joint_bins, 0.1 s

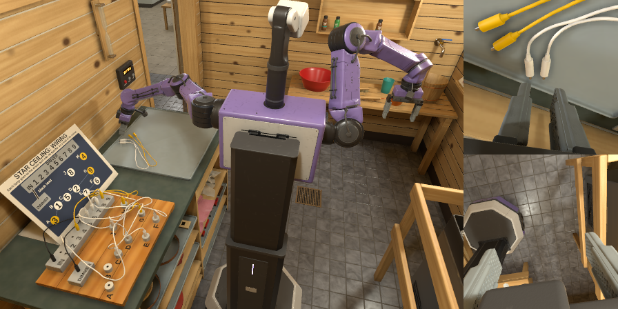R joints 156 -15 -54 116 52 -77 -43, 349 -472 361, 0 0 -100, 0 -100 0, 94. L joints 86 32 -63 55 -127 57 -168, 331 802 86, -11 34 -93, -96 -29 1, 23. Torso joints 837. Base. Camera -877 -84 1023, 76 19 -62, 24 -97 1

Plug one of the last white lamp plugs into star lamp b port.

128 128 128 128 128 128 128 255 127 128 128 127 128 128 128 63 128 128 128 128
